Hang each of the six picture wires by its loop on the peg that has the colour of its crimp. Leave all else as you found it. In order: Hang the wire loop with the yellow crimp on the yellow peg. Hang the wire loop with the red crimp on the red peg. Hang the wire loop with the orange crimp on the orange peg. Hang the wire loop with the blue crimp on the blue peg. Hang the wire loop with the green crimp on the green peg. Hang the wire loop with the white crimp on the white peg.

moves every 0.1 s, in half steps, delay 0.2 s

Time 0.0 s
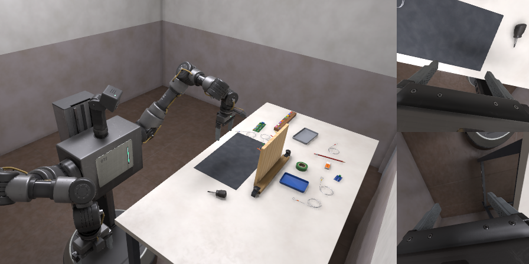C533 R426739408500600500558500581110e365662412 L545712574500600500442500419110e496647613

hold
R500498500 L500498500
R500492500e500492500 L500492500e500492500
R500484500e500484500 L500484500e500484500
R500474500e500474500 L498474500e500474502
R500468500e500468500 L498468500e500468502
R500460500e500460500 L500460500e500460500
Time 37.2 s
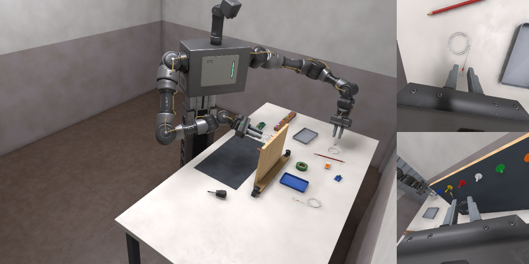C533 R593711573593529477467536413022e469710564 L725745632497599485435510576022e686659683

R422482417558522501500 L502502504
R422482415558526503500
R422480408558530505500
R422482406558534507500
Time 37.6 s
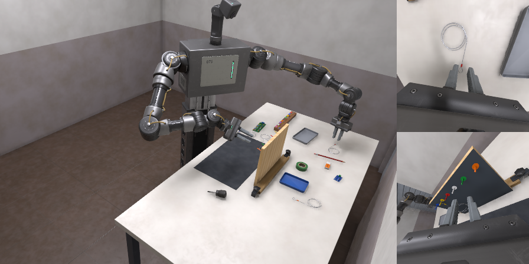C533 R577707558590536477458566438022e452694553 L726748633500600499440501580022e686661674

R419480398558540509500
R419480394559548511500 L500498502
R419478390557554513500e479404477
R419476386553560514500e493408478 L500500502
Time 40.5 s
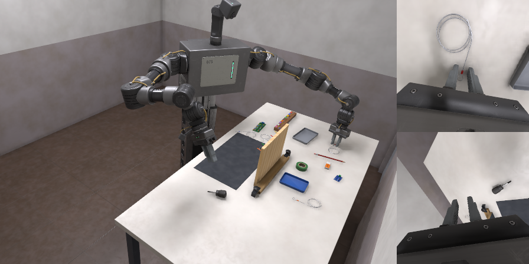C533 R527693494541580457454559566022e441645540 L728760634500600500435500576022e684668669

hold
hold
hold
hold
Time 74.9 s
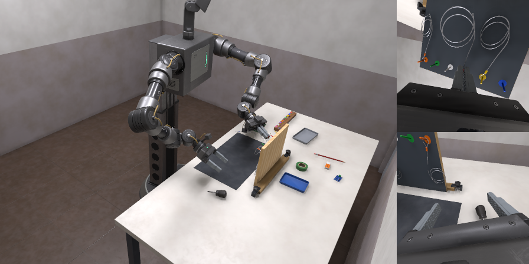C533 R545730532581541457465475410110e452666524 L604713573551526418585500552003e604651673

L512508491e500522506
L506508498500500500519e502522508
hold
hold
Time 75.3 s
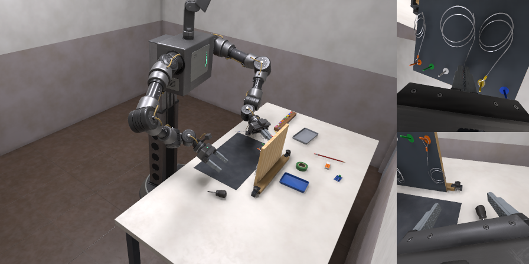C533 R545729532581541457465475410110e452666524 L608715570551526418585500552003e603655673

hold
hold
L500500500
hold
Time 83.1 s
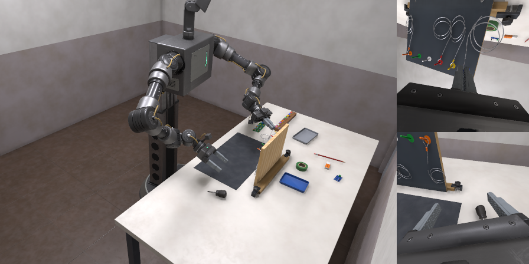C533 R545730532581541457465475410110e452666524 L615712596551526418585500552003e612680711

hold
hold
L510502492
L521506485
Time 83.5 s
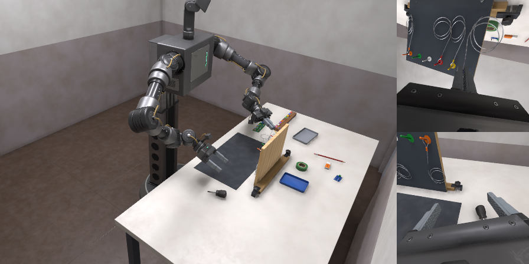C533 R545730532581541457465475410110e452666524 L615712596550526418585500552003e612680711

L527508481
L527510481
L525508481
L521508485
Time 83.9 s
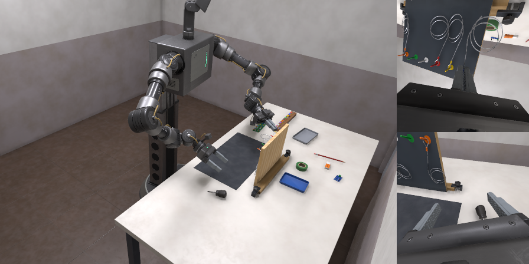C533 R545730532581541457465475410110e452666524 L618713594551526418585500552003e612680710

L514508491
L506508496500500500519
hold
hold
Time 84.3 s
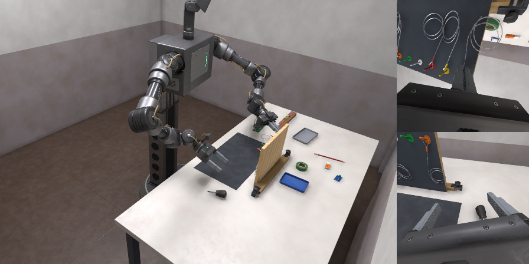C533 R545730532581541457465475410110e452666524 L622715590550526418585500552003e612680708

hold
hold
hold
hold
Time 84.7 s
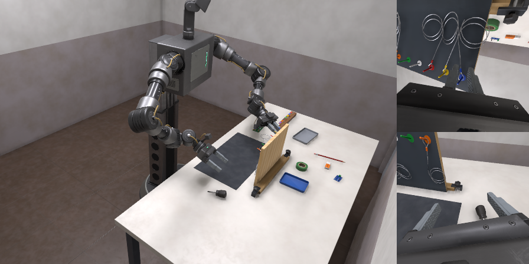C533 R545730532581541457465475410110e452666524 L622715590550526418585500552022e611681708

hold
hold
hold
hold
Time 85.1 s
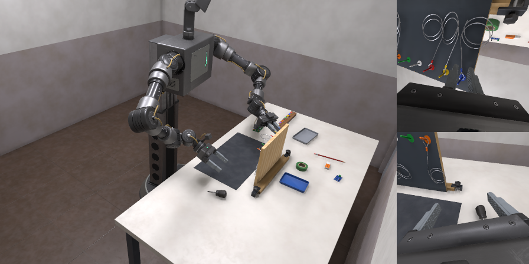C533 R545730532581541457465475410110e452666524 L622715590551526418585500552022e611681708

hold
hold
hold
hold
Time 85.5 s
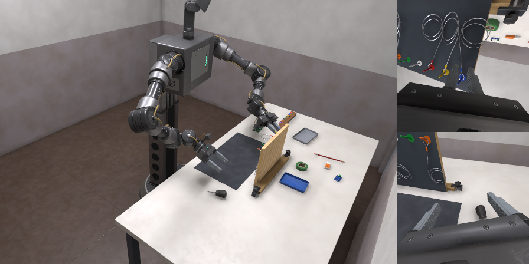C533 R545730532581541457465475410110e452666524 L622715590551526418585500552022e611681708

hold
L485494513
L471492525500500502500
L470494541496500510500
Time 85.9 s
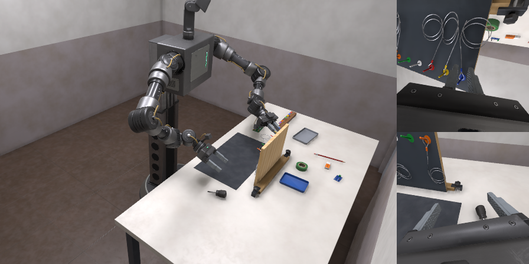C533 R545730532581541457465475410110e452666524 L622715590551526418585500552022e611681708

L480504553495500522500
L503524572494500542500e516494585
L524542589497500558500e521478607
L541554600505498568500
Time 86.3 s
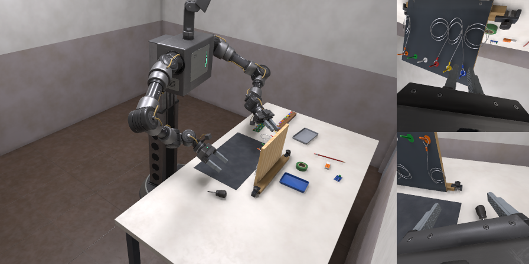C533 R545730532581541457465475410110e452666524 L617715599548529417585510552022e613681719

L545560600515494571500
L546564596527484573500
L548568592537476574500
L548566582549468570500e521436475
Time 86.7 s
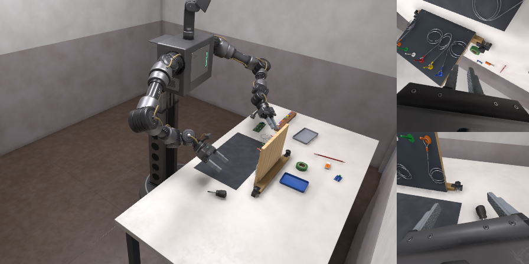C533 R545729532581541457465475410110e452666524 L623724616534547419574540554022e616676734

L548564576557460565500e519440435
L541558562565452557500e513446391
L532552551568448547500
L524538535564446535500
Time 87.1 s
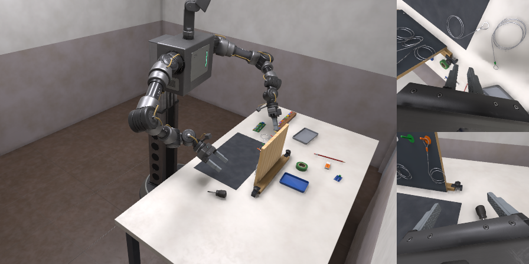C533 R545729532581541457465475410110e452666524 L633737632517580443538548579022e620665732

L515528525557448527500
L507516516543458518500
L502508508529470511500
L500504504516482505500
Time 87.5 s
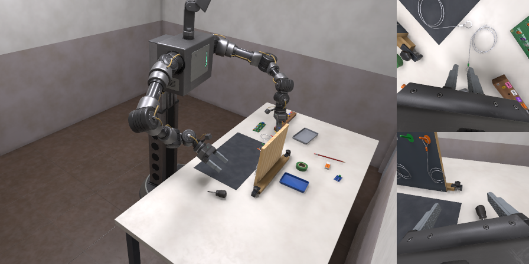C533 R545730531581541457465475410110e452666524 L638747641503599489492511599022e616659700

L500502502508490504500
L500500502
L500500500502498500500
hold
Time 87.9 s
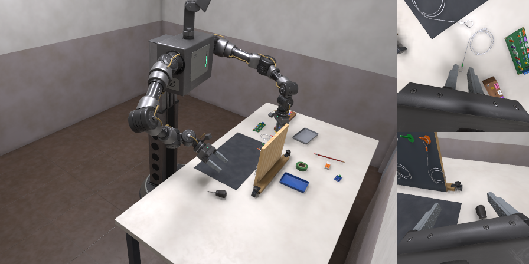C533 R545730532581541457465475410110e452666524 L638748641500600499481501598022e614659693

hold
hold
L502522502500498500500e498500494
L502542502500496500500e493508486
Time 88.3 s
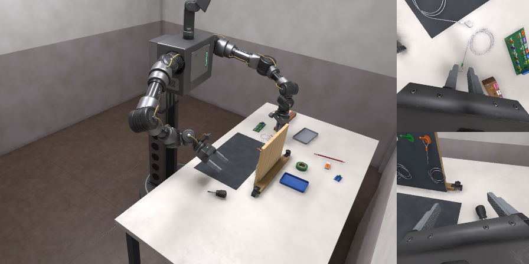C533 R545730532581541457465475410110e452666524 L638748641500600500480500598022e613659693

L502552502500496500500
L502546498
L502536500500498500500
L500520500
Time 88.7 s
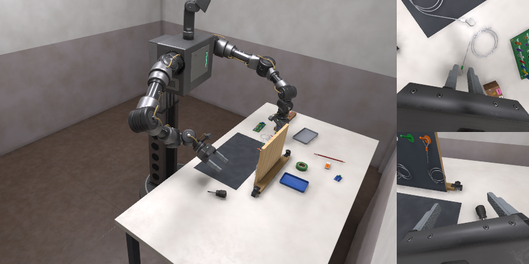C533 R545730532581541457465475410110e452666524 L638756642500600500478500597022e611662690

L500510502
hold
hold
L500500500500500500478
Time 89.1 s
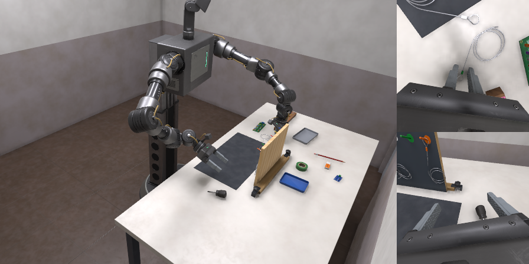C533 R545729532581541457465475410110e452666524 L638759641500600500477500597022e610664688

hold
hold
hold
hold
hold
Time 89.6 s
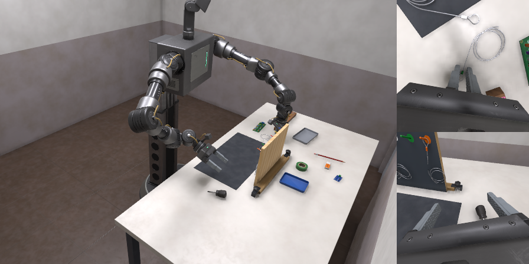C533 R545730532581541457465475410110e452666524 L638759641500600500477500597008e610664689

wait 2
L500478502
L500456498498502500500
L495432486488510499500
L483424469474520497500
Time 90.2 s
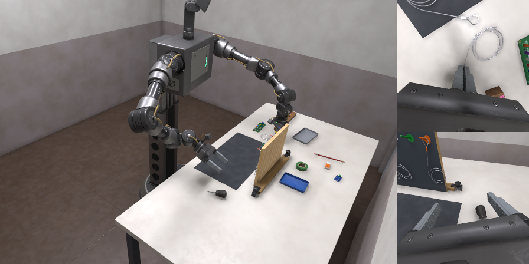C533 R545730532581541457465475410110e452666524 L639755641500600500477500597003e612661690

L463418440456532492500
L442420411442542491500
L427428391437546485500
L421434384439544477500e508514548
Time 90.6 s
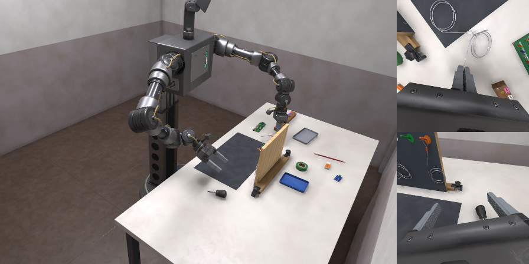C533 R545729532581541457465475410110e452666524 L632740630502596474498526596003e619656706

L420442382444540469500
L419446384450536462500
L419452386456530454500
L419454388460526448500
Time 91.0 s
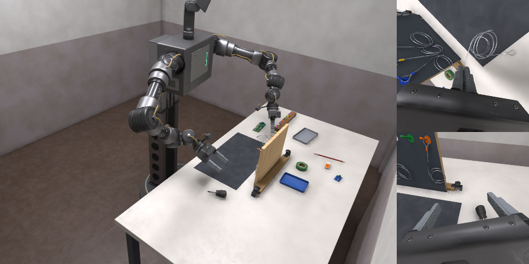C533 R545730532581541457465475410110e452666524 L617728607507579439532556576003e619659710

L417456386465522442500e473528429
L419458388471516437500
L419462388479510431500
L421468392485506427500
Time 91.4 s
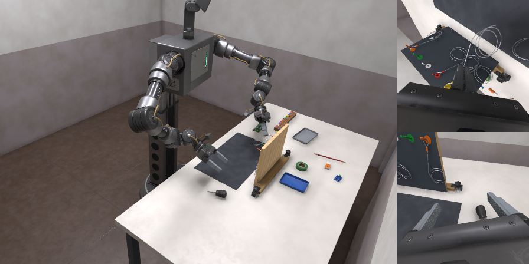C533 R545729532581541457465475410110e452666524 L601719585523556420564553556003e614664698

L429472395491502426500e423478359
L442476405497498428500
L460482424501496442500
L477490443504496456500
